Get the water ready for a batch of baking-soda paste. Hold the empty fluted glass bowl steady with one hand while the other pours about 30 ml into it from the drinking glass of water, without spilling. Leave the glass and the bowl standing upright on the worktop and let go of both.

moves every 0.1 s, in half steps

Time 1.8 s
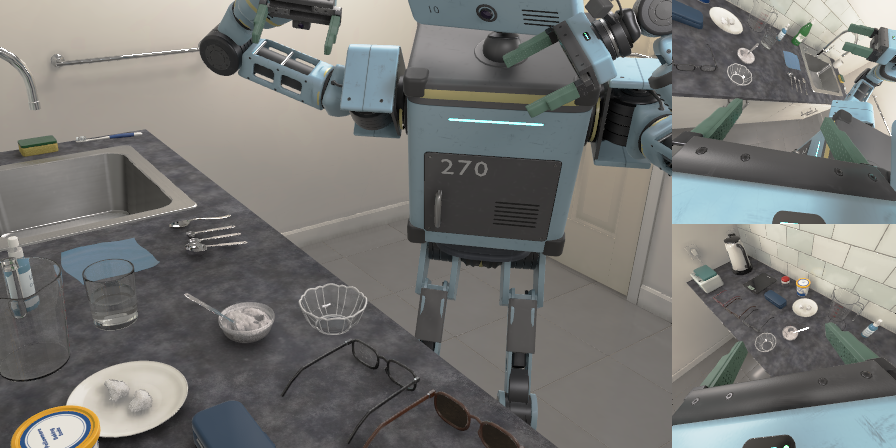C525 R481551537485554417401486509110e441567624 L568562511415551513487457589110e657597488

L500500500500500500460
R496504498500502500500 L496504498500498500460
R488510492500504498500 L492512496500498498460
R476518484502506498500 L484524492500496496460
R464528476502510496500 L474534486502492496461
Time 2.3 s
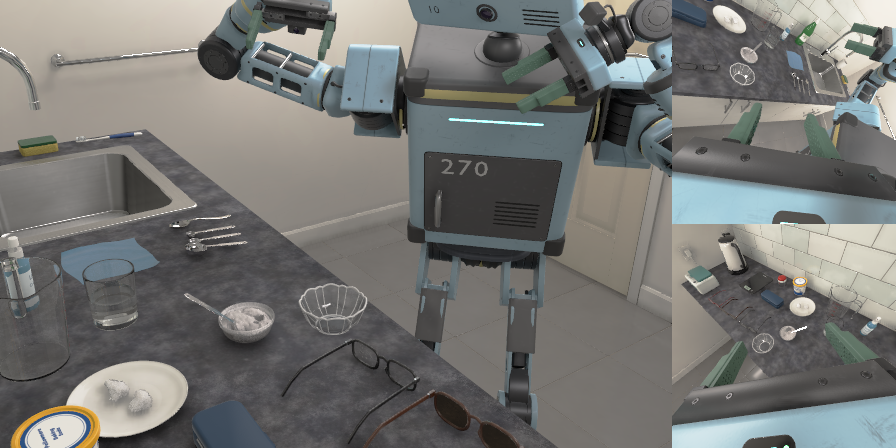C525 R478554535482554418402487513110e440569622 L566565510415552510484457589053e656598488

R450540468502516496500 L462548480502488494500
R436550460504520494500 L454560474502484492500
R428558456504522492500 L448568472502482492500
R424560454502524492500 L446572470502482492500
R424560454504524494500 L446574470502482492500
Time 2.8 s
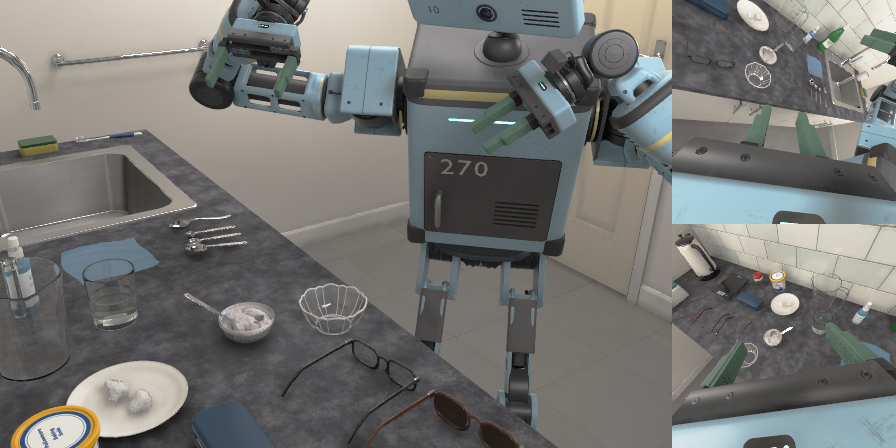C525 R459569524471558424405492531110e436582613 L553582503419558499468457585036e652603488

R424560454504524494500 L446574470502480492500
R424562454504524494500 L448574472502480490500
R426564454504524492500 L448574472502482490500
R430568456504524492500 L448574470502482490500
R434572460502522494500 L448574470502482492500
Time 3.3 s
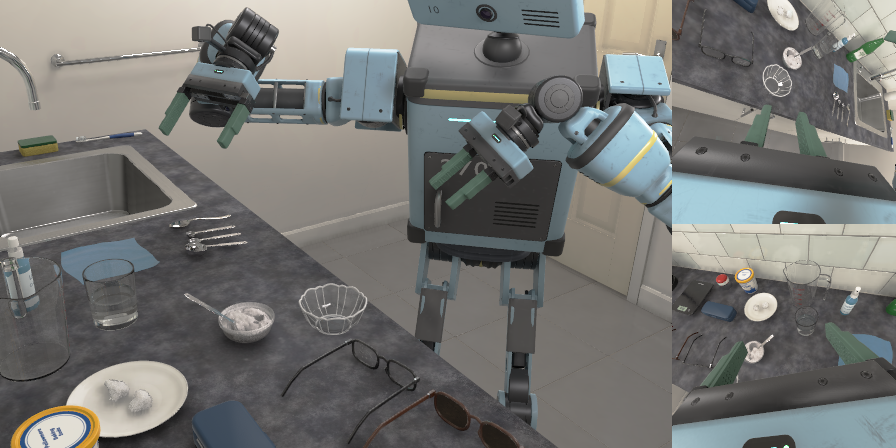C525 R440586512459564434414496550110e435592608 L538602495425565487451459577036e643610489

R438578462502520496500 L446572470502480492500
R444584464502518496500 L446574472502480490500
R446586466502516496500 L448574472502482490500
R450588468502516494500 L448574472502482492500
R452586468502516494500 L448570472502482492500
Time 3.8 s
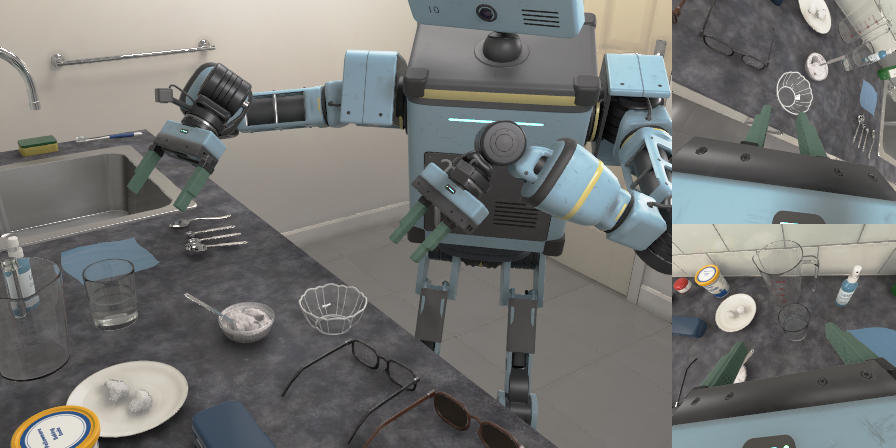C525 R425609503452567443423499564110e435600605 L524622487434572477435462566036e631616491

R454586468502514496500 L450570472500482492500
R460576474502512496500 L456562476500484492500
R468562478502510496500 L464550482502488494500
R476544484500508498500 L474536486502490496500
R484530490500506500500 L484526490500494496500
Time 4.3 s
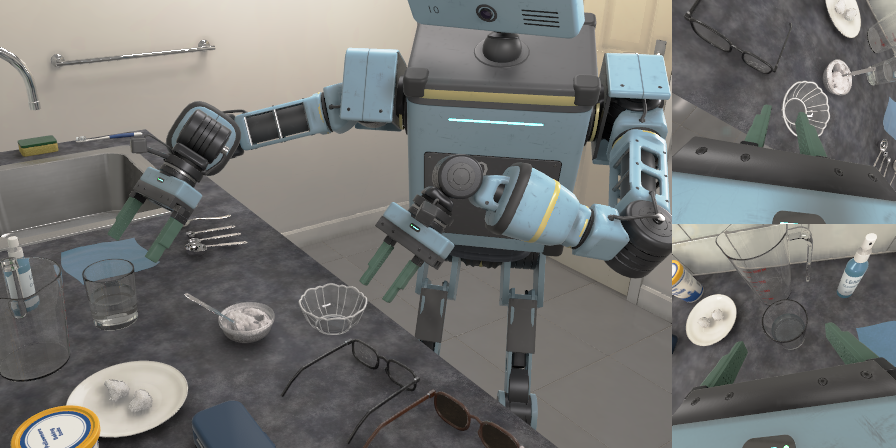C525 R415627498449569449429500571110e436611599 L514636482442576470425465557036e619619494

R490516496 L492514494500496498500
R496506498500502500500
hold
L500498500
hold
R498504498 L496502500
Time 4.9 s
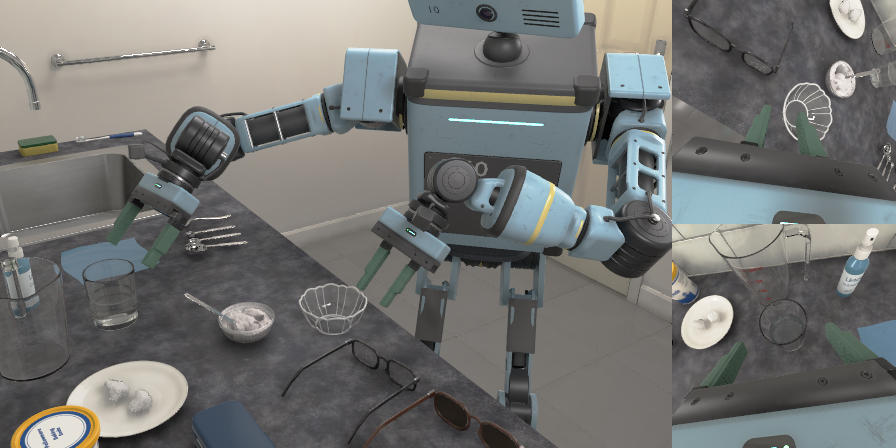C525 R414628497448569450430500572110e437612598 L513637481443576470425466556036e618619495

R496510496 L492504498
R492524492 L486508494
R488536488 L480514492
R484546482 L476518492
R482552480 L478522492498500500500
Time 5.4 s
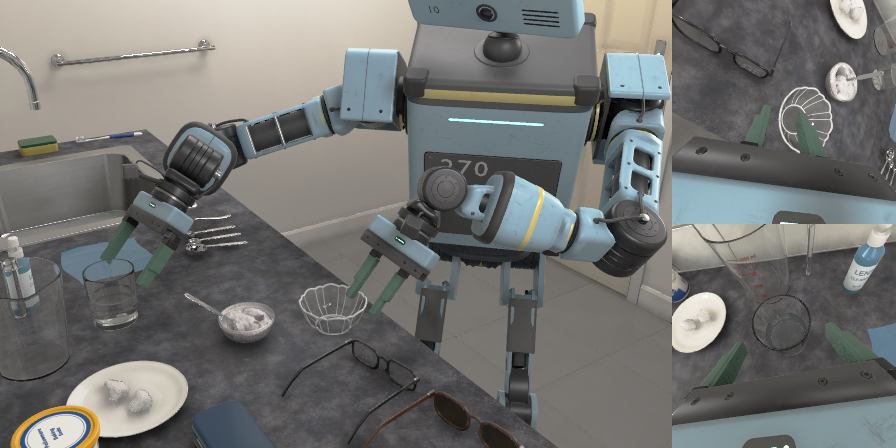C525 R411637494448570450430500572110e438616597 L508640480443576470425466556036e615620496

R482548480 L482522492
R484540480 L486524494
R486530482 L490522494
R488522486 L490518494
R490514490 L492512496
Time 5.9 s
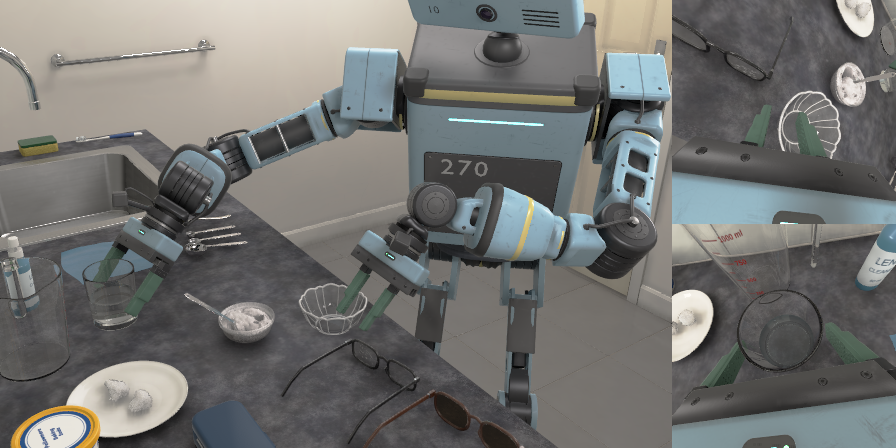C525 R407646490448569450430500572110e440621593 L505646478443576469425466556036e612622498

R494508494 L494510498
R496504498
hold
hold
R500500500500500500460 L500500500500500500464
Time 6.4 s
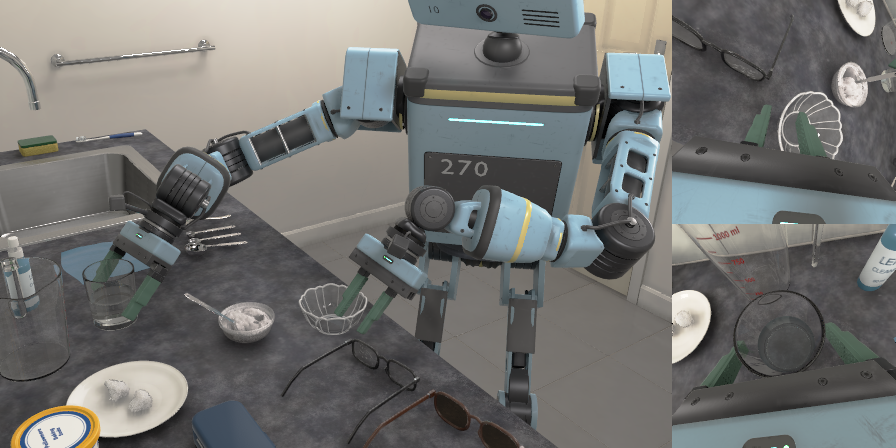C525 R407647489448569450430500572109e440622592 L504647478443576469425466556035e611622498

R500500500500500500460
R500498500500500500460
R500498500500500500472
hold
hold
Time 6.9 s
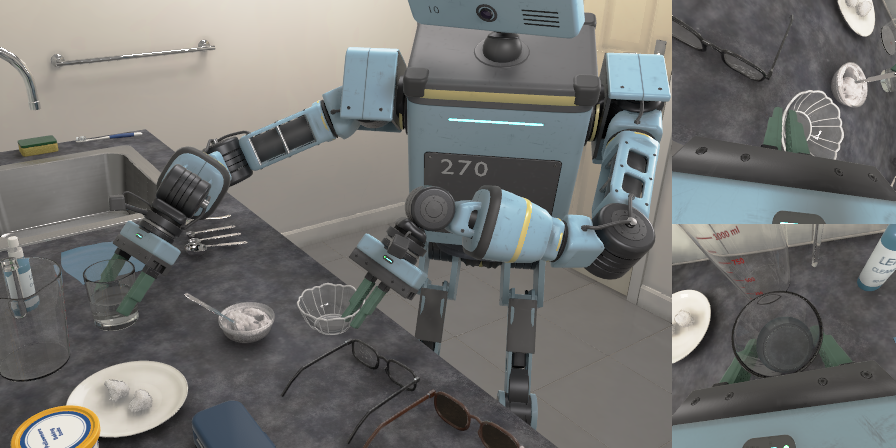C525 R407647490448569450430500572075e440622592 L504647478443576469425466556007e611622498

hold
R500496500
R500492500
R502486500500498500500
R508478500500496500500
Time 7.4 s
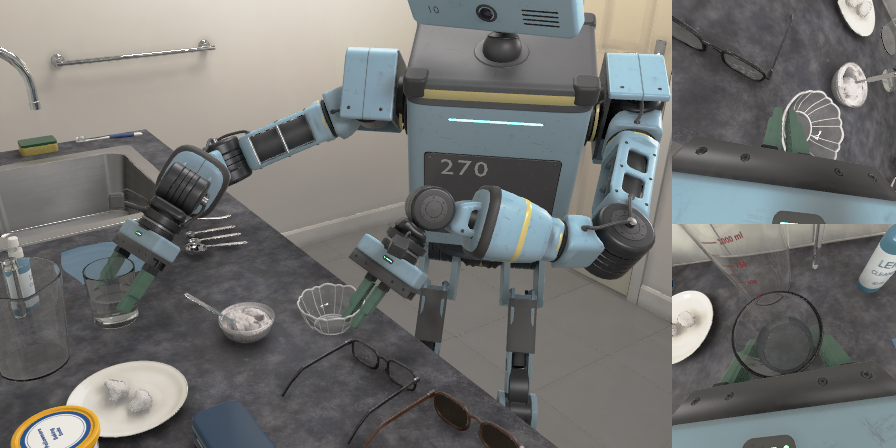C525 R407645489449570450430500571075e440622592 L504647478443576469425466556007e611622498

R518468500500492500500
R528458502500486500500
R538454502500480502500
R548454502502474504500
R556454500504470506500
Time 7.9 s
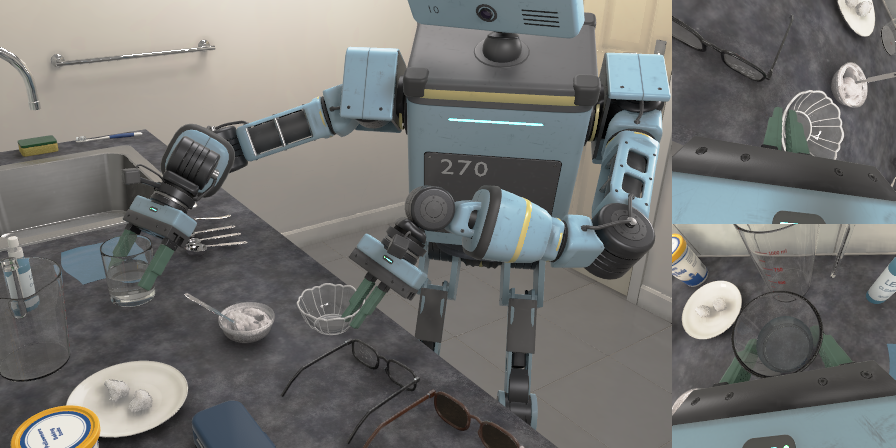C525 R417634489457570442419498558075e438617595 L504647478443576469425466556007e611622498

R558452502504468506500
R558458502506470508500
R556464502508470512500
R554472502510470514500
R554478504512472514500
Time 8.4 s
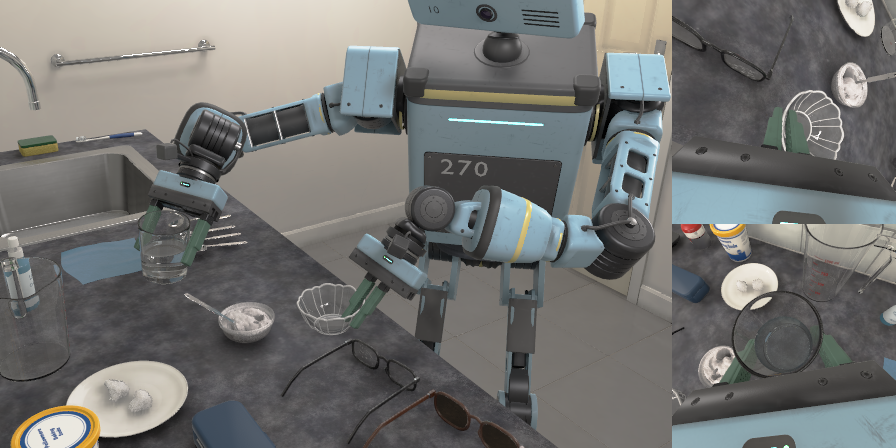C525 R432625490468571437406486532075e437611596 L504647478443576469425466556007e611622498

R554484504514472514500
R552490504514472514500
R552494504514472514500
R550498504514474512500
R550500504516476512500
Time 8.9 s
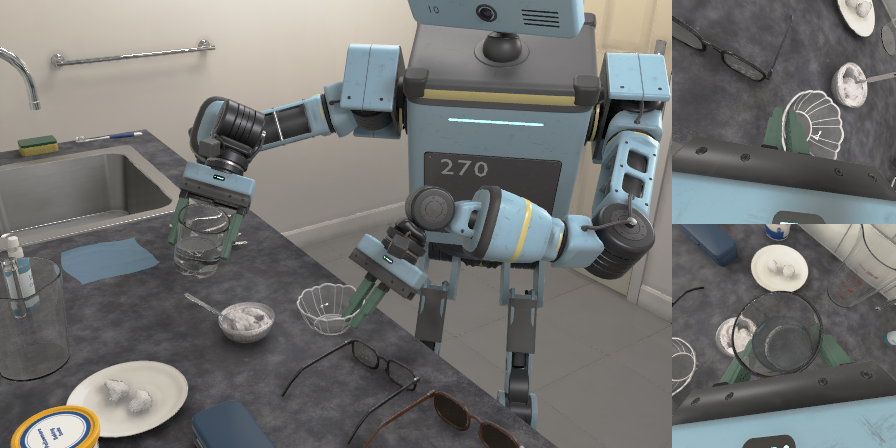C525 R446624491474576440404472505075e437611591 L504647478442576469425466556007e611622498

R548502504516476512500
R546502504514476510500
R544502504514478508500
R542502504516480510500
R540502504516480510500
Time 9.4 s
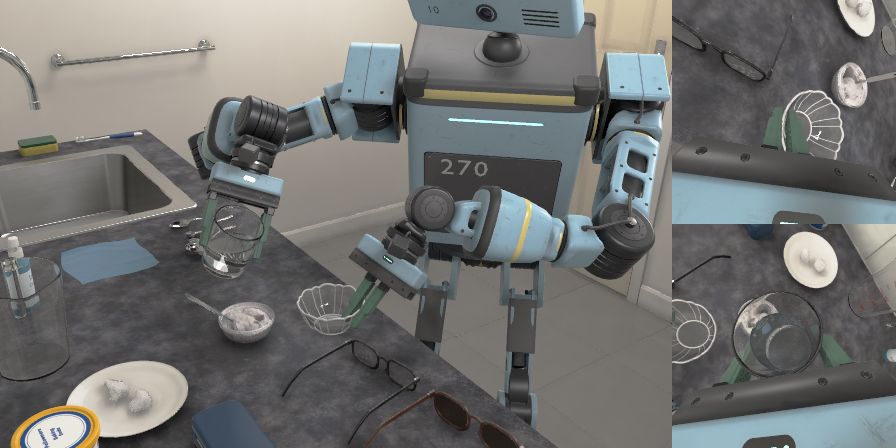C525 R458625492479582447409464481075e438613583 L504647478443576469425466556007e611622498

R540502506516480508500
R540502506516482508500
R540502506516482508500
R538502506518482508500
R536502504518484506500e506486466
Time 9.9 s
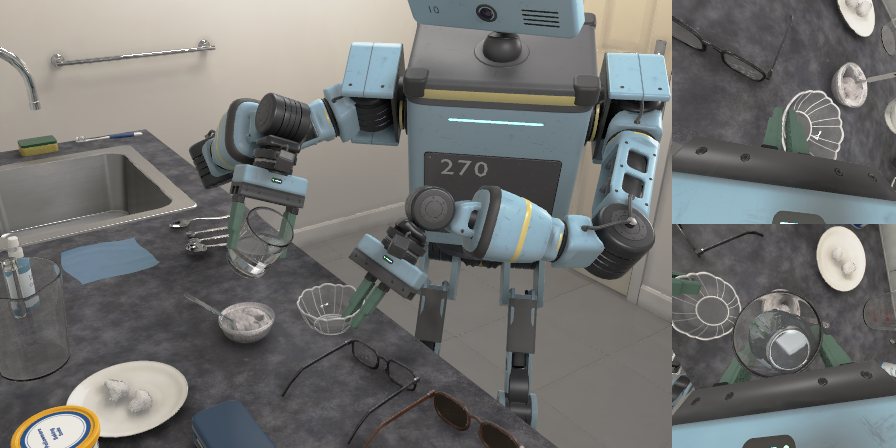C525 R468626493481589458416463460075e441614573 L504647478442576469425466556007e611622498

R536502504516484506500e504476470
R534500506514486506500e502474474
R532500506516486506500e504476474
R530500504516488504500e506480472
R528500504514488504500e508484474
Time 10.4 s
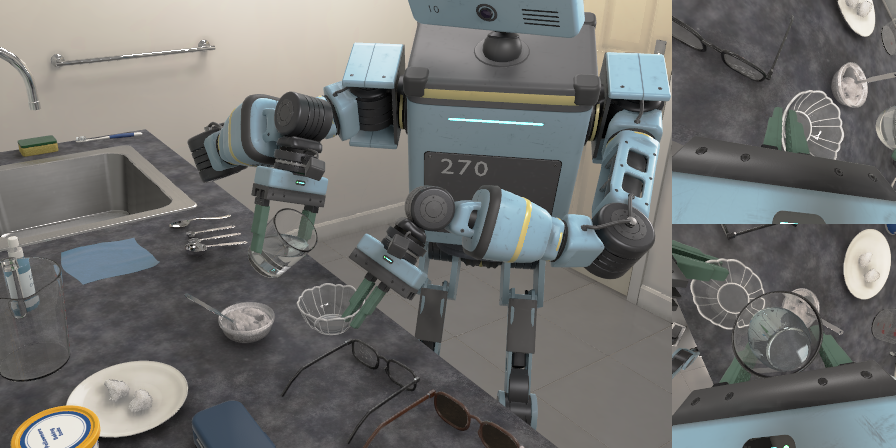C525 R477627494482593469424467445075e442608566 L504647478443576469425466556007e611622498

R524502506512490504500e506488478
R520498504510492504500e506486480
R514498502508494504500e504486484
R510498500504494502500e502486492
R506500502e500492498
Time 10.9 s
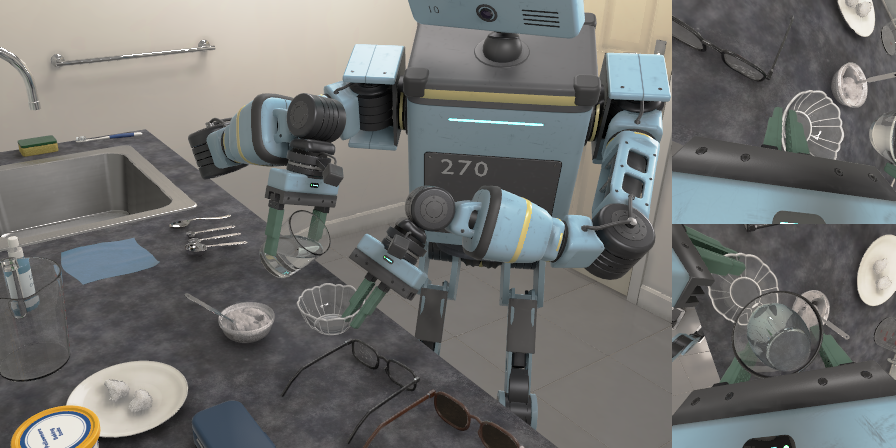C525 R481628495482595474429469437075e444604561 L504647478443576469425466556007e611622498

R502498502500500500500e500496500
Re500498498
hold
hold
hold
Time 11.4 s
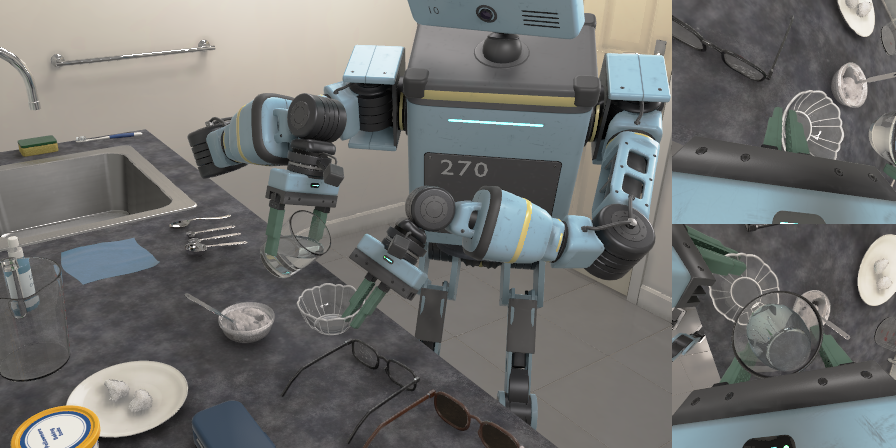C525 R481628495482595474429469437075e443604561 L504647478443576469425466556007e611622498

hold
hold
hold
hold
hold
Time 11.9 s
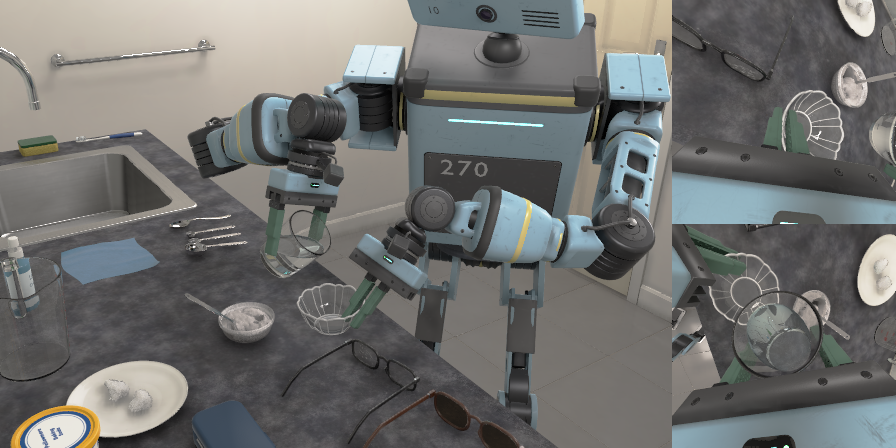C525 R481628495481595474429469437075e444604561 L504647478443576469425466556007e611622498

hold
R504506498
R508516496e500496500
R508524494502500506500e502488494
R506522494506500512500e504482486
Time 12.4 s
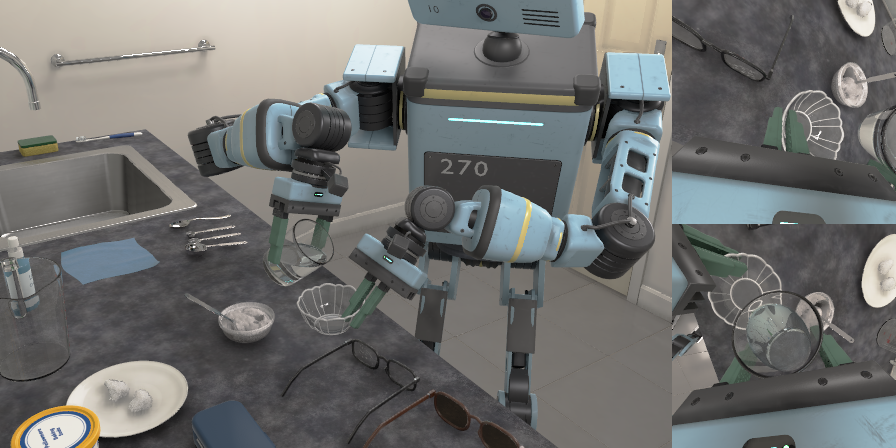C525 R482632494479595475429468437075e444603561 L504647478443576469425466556007e611622498

R504518498510500516500e508480478
R500508500510500520500e510476474
R498502500510500520500e512472472
R500500500510500520500e514470470
R500498502510500520500e518470470
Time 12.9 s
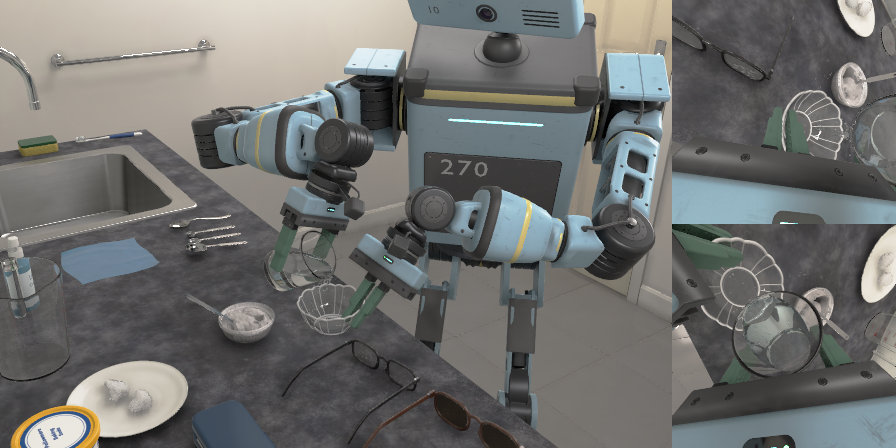C525 R482635494463591485436462433075e447597554 L504647478442576469425466556007e611622498

R502498502510500520500e516472472
R500496500506500512500
hold
hold
hold
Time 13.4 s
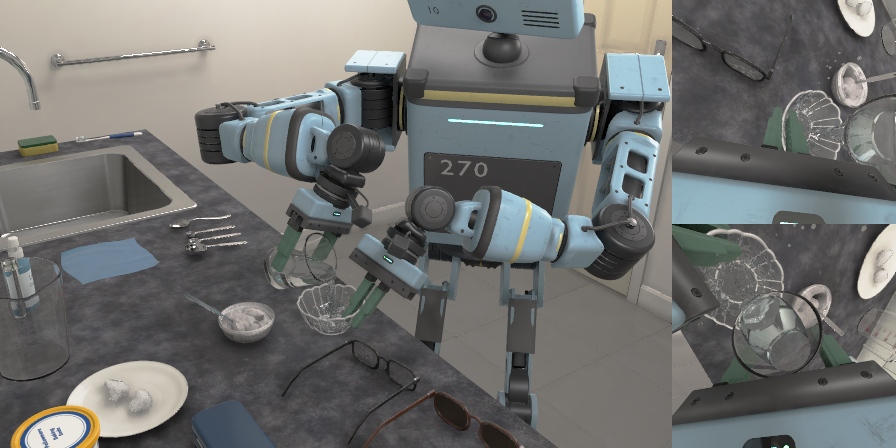C525 R482634494456589488438461432075e449593550 L504647478443576469425466556007e611622498

R502498500496500490500e490488514
R500496500490500480500e478478534
R500494502486500476500e472478544
R502492502486500474500
R504488500486500476500
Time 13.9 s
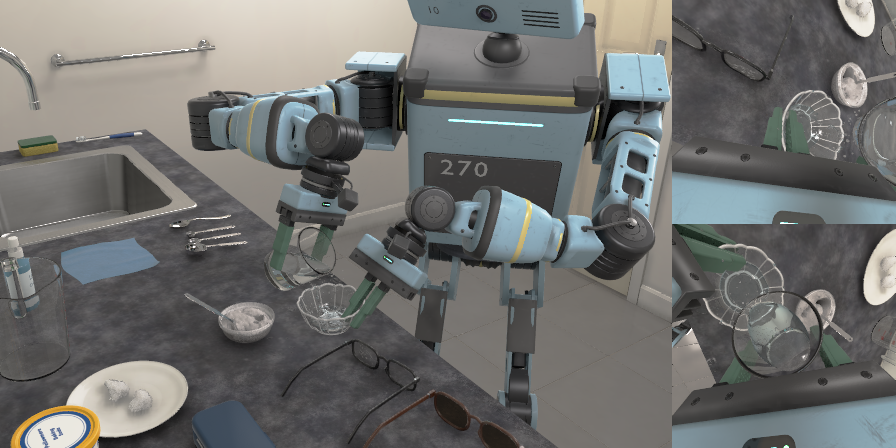C525 R482633494474594479431466436075e444590558 L504647478442576469425466556007e611622498

R502480498488500478500
R502486500492500488500
R500492500498500496500
R502498500500500500500
hold
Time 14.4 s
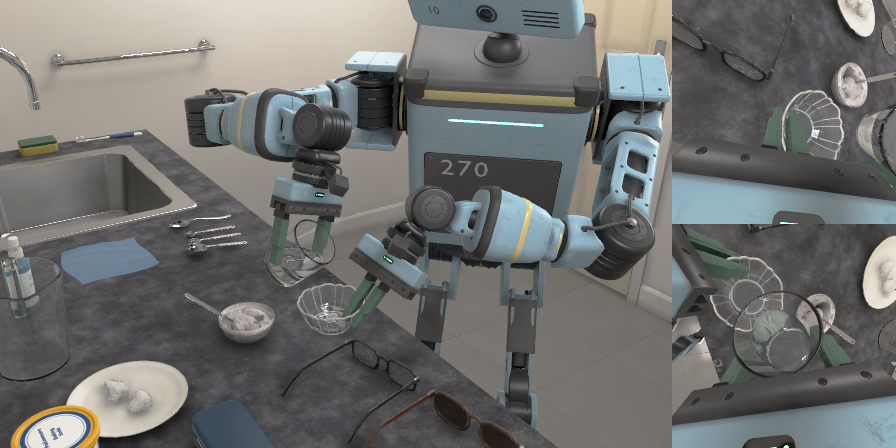C525 R483631494481595474428469437075e441590563 L504647478443576469425466556007e611622498

R500498500
hold
hold
hold
hold
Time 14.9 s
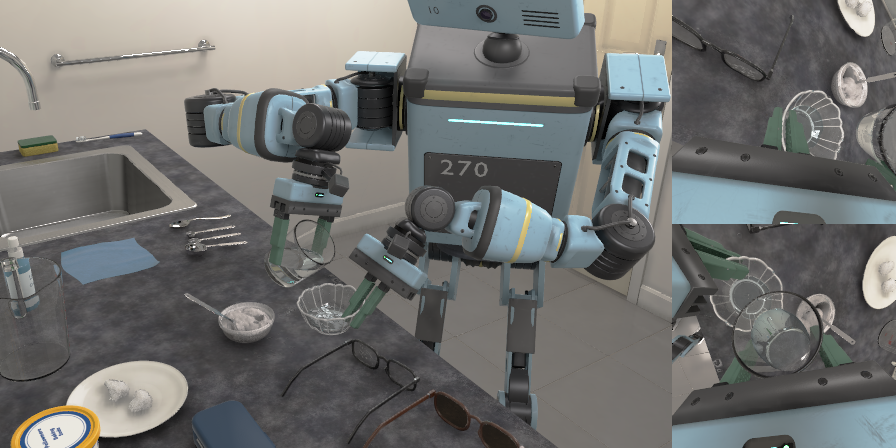C525 R483631493481595474428469438075e441590563 L504647478443576469425466556007e611622498

hold
hold
hold
hold
hold
